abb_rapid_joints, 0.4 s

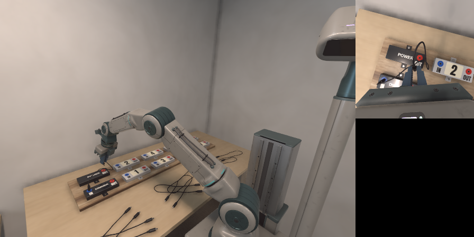R joints 67 49 -13 67 17 45 -17, 264 -693 127, 13 -33 -93, -92 -39 1, 11. Torso joints 516. Base. Camera 504 187 646, -63 -72 -30, -76 65 4
MoveAbsJ [67.4,49.1,-12.8,66.7,16.6,44.9,-16.9], vmax, fine, tool0;
g_MoveTo 10.7;
Set_torso [516.2];
Set_base [0.0,0.0,0.0];

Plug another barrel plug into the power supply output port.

MoveAbsJ [80.5,50.5,2.9,71.6,22.4,29.0,-41.7], vmax, fine, tool0;
g_MoveTo 0.0;
Set_base [0.1,0.0,0.0];
